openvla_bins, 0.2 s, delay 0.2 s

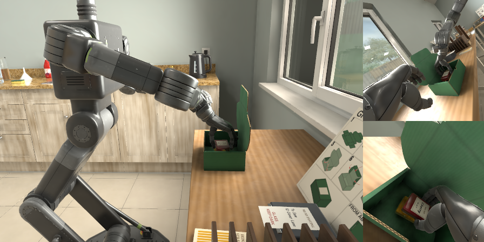R 168 98 1026, 6 96 29, 100 -6 -3, 51, tips 15 12 124, 20 78 125, 4 78 126, -12 78 122, -28 74 110. L 99 -58 1225, 37 87 -33, -37 47 80, 51, tips 15 -14 125, 21 -80 125, 4 -80 125, -12 -80 122, -27 -82 109. Base. Camera 1216, -3 -96 -29

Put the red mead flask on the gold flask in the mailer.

128 129 128 128 128 128 95 128 128 128 128 128 128 128 128 128 128 128 128 128 128 128 128 128 128 128 128 128 136 128 128 128 128 128 128 128 128 128 128 128 128 128 128 128 128 128 128
